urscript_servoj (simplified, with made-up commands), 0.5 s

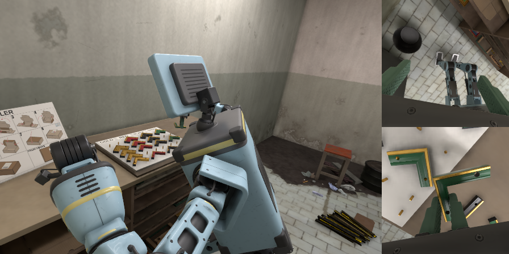R joints 108 100 -65 100 -85 102 -22, 345 -607 966, 0 0 -100, 39 -92 0, 15. L joints 132 84 -72 118 -62 105 -138, 371 382 1043, 1 -26 -97, 0 -97 26, 110. Torso joints 355. Base. Camera 64 816 1486, 14 -93 -34, -98 -19 11
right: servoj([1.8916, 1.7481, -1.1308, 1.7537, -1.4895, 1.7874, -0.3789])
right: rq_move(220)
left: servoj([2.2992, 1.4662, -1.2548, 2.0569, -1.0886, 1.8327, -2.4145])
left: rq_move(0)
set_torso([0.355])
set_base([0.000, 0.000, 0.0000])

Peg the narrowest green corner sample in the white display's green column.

right: servoj([1.8669, 1.7869, -1.1108, 1.8853, -1.4530, 1.7693, 0.1005])
right: rq_move(255)
